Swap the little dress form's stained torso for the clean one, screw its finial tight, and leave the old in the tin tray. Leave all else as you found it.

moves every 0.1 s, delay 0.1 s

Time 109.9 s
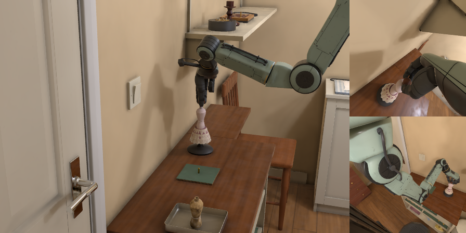C519 R525626671499600501512500599017t520538648i530574649m508574648r486551568e605586612

hold
hold
Rt501506499i500497500m500498500
Rt499500500i500499500m500499500
R500501501500498500500t500499500i500501500m500501500
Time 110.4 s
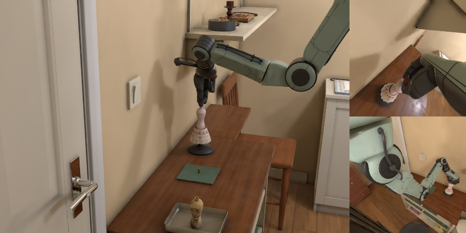C519 R525626671500600500518500598018t519537648i530574650m508575649r486551568e603585612

R500501501499494500500
R500500501495482500500t501500500i500502500m500502500
R501498502492471500500i500502500
R501498503491466499500t500496500i500505500m500505500
R500499503491465498500t499496499m500504500
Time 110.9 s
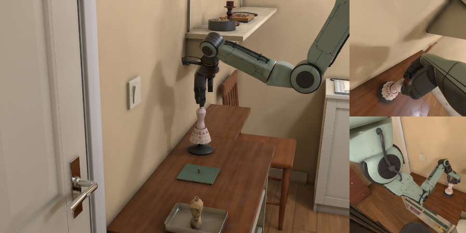C519 R525626671502600492486508599023t520534648i530577650m508577649r486551568e608587613

R499500502492466498500
R498500501492466497500t500499500i500502500r500499503
R498500501493465495500i500502500m500501500r500498507
R498500501494464494500t500499501m500502501r500497508
R498500500494464493500r500499507
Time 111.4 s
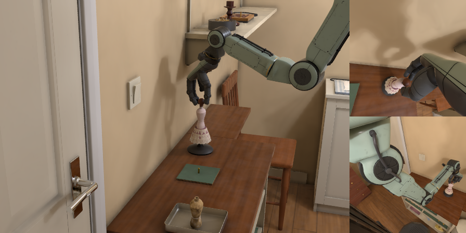C519 R525626672519597484430525567031t519531648i530582650m508581649r486550573e609586619

R497499500495465493500r500499505
R498500499497465495500r500500503
R499500498499464498500
R500500498500465500500r500500501
R501499498499465501500
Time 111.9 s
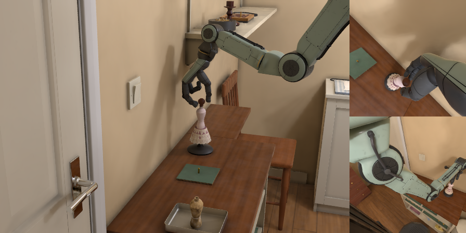C519 R524626672535594498406535507033t519530649i530582650m508582650r486548579e602581627

R501499498499464500500
R500500498500464500500
R500500498500465500500
R501500497500465500500
R501499498500464500500
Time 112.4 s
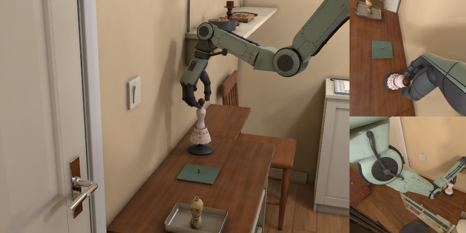C519 R524626672528594520423534446033t519530649i530582650m508582650r486548580e598577631

R502500498499464499500
R502500499499465499500
R502500500500465500500
R502500500500465500500
R502500499500465500500
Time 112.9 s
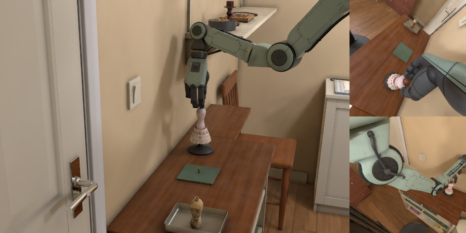C519 R524626672509594533475534409033t519530649i530582650m508582650r486548580e593573633

R501500499500477500500
R500500500500492499500
hold
R500499500500500500500
hold
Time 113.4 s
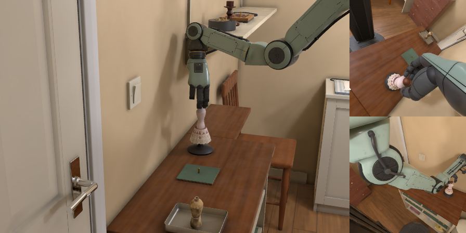C519 R524626671500594534501534406033t519530649i530582650m508582650r486548580e590572634

Rt500501500m500499500
Rt500505500i500496500m500495500
Rt500508500i500493500m500492500
Rt500510500i500490500m500495500
Rt500504500i500495500m500495500
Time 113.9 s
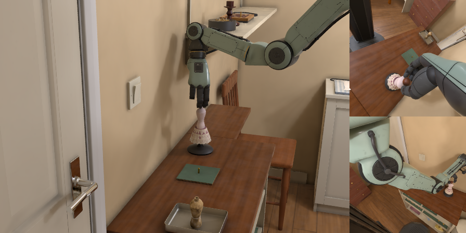C519 R524625671499594534501534406022t519535649i530577650m508576650r486548580e590572634

Rt500501499i500500499m500498499
Rt501506498i499498499m500496499r500500498
Rt502512496i499495498m500494497r500500496
R500500500500501500500t501512497
R499500500500513500500t501509498i500496499m500496498r500500496
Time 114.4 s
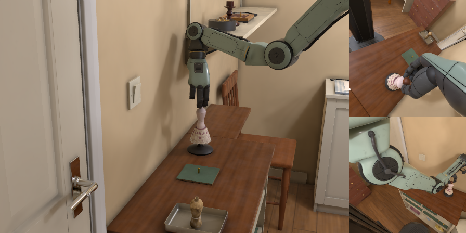C519 R524626671499594534501534406019t519537648i530576650m508575650r486548577e590572634

R499500500500527500500t501508498r500500497
R498500501500534500500t501509498r500500497
R498500501500536500500t501510497i499495498m499495498r500501497
R498500501500536501500t501512497m499494498r500501497
R498500501500536501500i499494499r500501497
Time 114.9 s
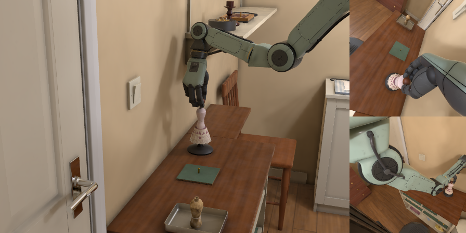C519 R524626672518594529452535419019t519537648i531576649m508575649r486549572e593574633

R498500501500536500500i499494499r500501497
R498500501500536500500
R499500502501536501500
R499500502501536501500t502513496r500502499
R499500502500536500500
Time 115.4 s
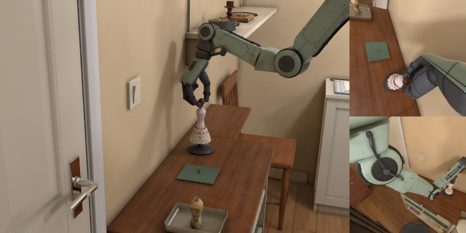C519 R524626672532594511411534469018t519537648i531575650m508574650r486550568e599578631

R499500502500536500500
R499500503501536500500
R500500502501535500500
R500500502500535500500
R500500502500536501500
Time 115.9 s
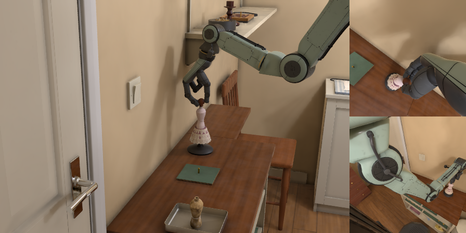C519 R525626672532594488412535533018t519537648i531575650m508574650r486552568e603581626

R501500502501536500500
R501500502501536500500
R501500502500536500500
R502501502500536499500
R502501501500536499500
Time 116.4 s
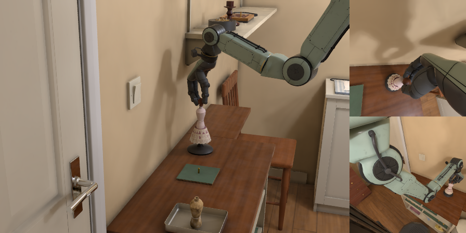C519 R525626672516594470453534582018t519537648i531575650m508574649r486552568e604583623

R502500501500536499500
R502500501500536499500
R502500501500535499500
R501500501500524500500
hold
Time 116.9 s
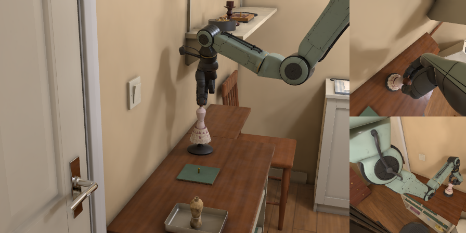C519 R525626672494594466514534593018t519537648i531575650m508574650r486552568e601582622

R501500500500501499500
hold
hold
Rt501511497m500496498
R500500501t501504499i500498499m500498499
R500500501500497499500t500499500i500501500m500501500
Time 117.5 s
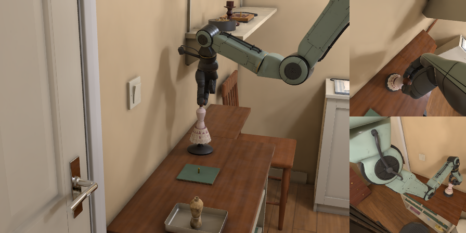C519 R525626672493594467517534592018t519537648i531575650m508574649r486552568e601582622

R500500501500493500500
R499500501500482500500i500501500m500501500
R498500500500471500500t500501500i500502500m500501500
R498500500500465500500t500499499i500503500m500503500
R499500500500464500500t500495499i500506500m500507500r500499502
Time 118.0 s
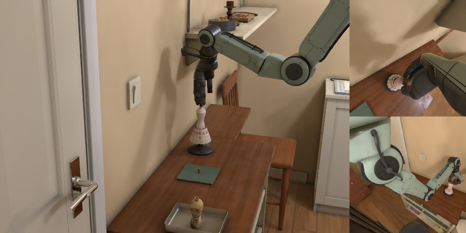C519 R524626672505594467486534593023t519534649i531577650m508576650r486552568e602583622

R498500500500464500500t500494500r500497507
R498500499499464500500r500497508
R499500498499464500500t500499501r500498508
R499500498500464500500
R499500498500465500500r500500503
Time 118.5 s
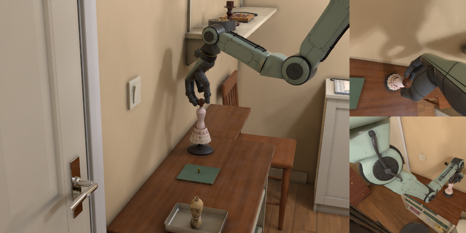C519 R524626672526594477430535562035t519528649i531582650m508582650r486548577e604583624

R499499498500465501500r500500502
R499499498500465501500
R499500498500465500500
R500500498499464500500
R500500498499464500500
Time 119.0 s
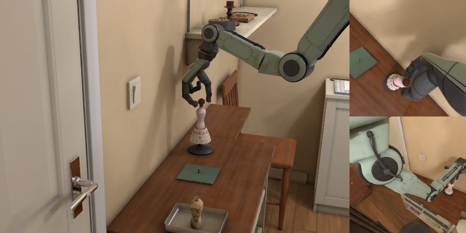C519 R524626672534594499406534504034t519529649i531583650m508582650r486548580e602581627

R501500498500465500500
R501500498500465500500
R501500498500464500500
R501500498500464499500
R501500498500465499500
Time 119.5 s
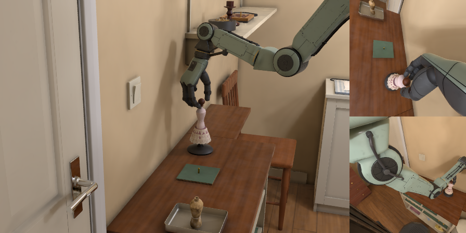C519 R524626672527594521425534443034t519529649i531583650m508582650r486548580e598577631

R502500498499465500500
R502499499499465500500
R502499500500465500500
R502500500500465500500
R502500500500467499500
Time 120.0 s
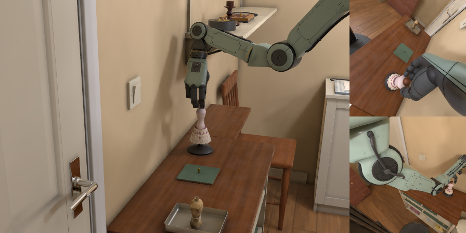C519 R524626671507594533478534409034t519529649i531583650m508582650r486548580e593573633

R501500499500479499500
hold
hold
hold
Rt500504500i500497500m500497500
Rt500508500i500494500m500493500
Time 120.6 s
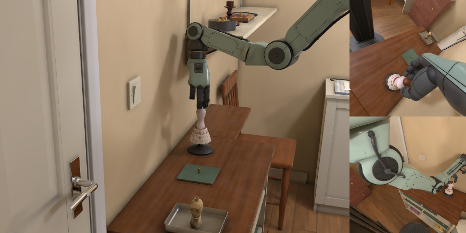C519 R525626671499594534502534406034t519529649i531583650m508582650r486548580e590572634

Rt500511500i500491500m500491500
Rt500505500m500495500
Rt501500500i500495500
Rt501505498i499499499m500498499
Rt501511497i499497499m500496498r500500497
Rr500500496
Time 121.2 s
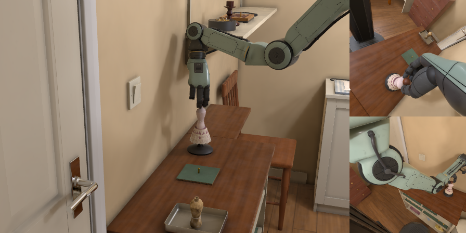C519 R524626671500594534501534406020t519536649i531575650m508575650r486548580e590572634

R500500500500508500500i499496499
R499500500500523500500t501510497m500495498r500500497
R498500500500533500500r500500497
R498500501500536500500t502511497i499495498m500494498r500500497
R498500501500536501500t502513497i499494498r500501497
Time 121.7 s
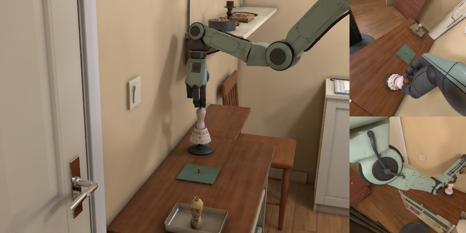C519 R524626671510594533474534410018t519537648i531575650m508575650r486549574e592573634

R498500501501536501500t501514496r500501497
R498500501501536501500r500501497
R499500502500536500500m500494497r500501497
R499500502500536500500
R498500502500536501500
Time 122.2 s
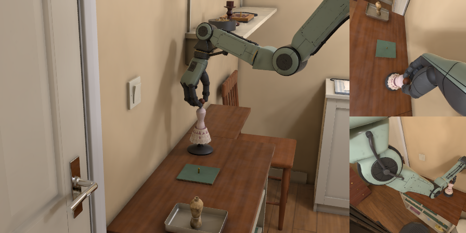C519 R525626672529594519422535448018t519538648i531575650m508575650r486550569e597577632

R499500502500536501500t501513497i499493498r500502499
R500500502500536500500
R499500502501536500500
R499500503501536500500
R500500503501535500500
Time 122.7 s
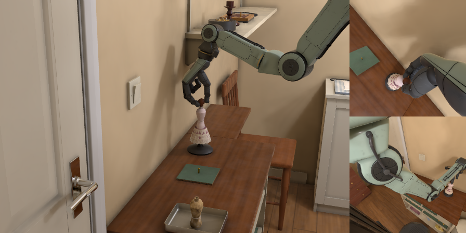C519 R525626672534594496407535511018t519538649i531575650m508575649r486552568e602581628

R501500503501536500500
R501500502500536501500
R501500502500536501500
R501500502501536500500
R502500502501536499500
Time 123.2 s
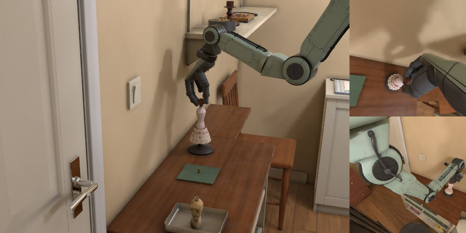C519 R525626672523594475435534568018t519538649i531575650m508575649r486552568e604583624

R502500502500536499500
R502500501500535500500
R502500501500536500500
R503500501500536499500
R502500501500527499500
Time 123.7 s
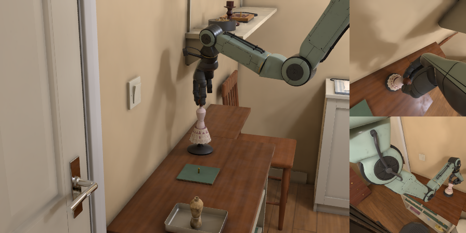C519 R525626672502594466493534594018t519538649i531575650m508575649r486552568e602583622

R501500501500513499500
hold
hold
Rt501510497i499495499m500495499
Rt500503499i500498499m500498499
R500501500500497500500t500499500i500501500m500500499
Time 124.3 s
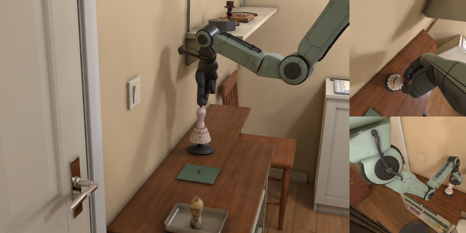C519 R525626672493594466517534592018t519538649i531575650m508575649r486552568e601582622

R500500500500493500500m500501500
R500499501500482500500t500501500i500502500m500502500
R499500501500470499500t500501500i500502500m500502500
R498500500500465500500t500499499i500503500m500503500
R498500499500464500500t500495499i500506500m500506500r500498503
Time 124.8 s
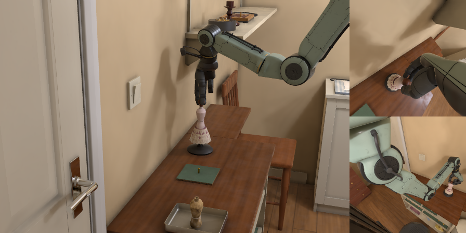C519 R525626672503594466493534594023t519534649i531577649m508577649r486552568e602582622

R498500499500464500500t500494499r500497507
R498500499500464500500t500496500r500497508
R499500499500464500500r500499507
R498500498499464501500t500501500r500499505
R499500498499465501500
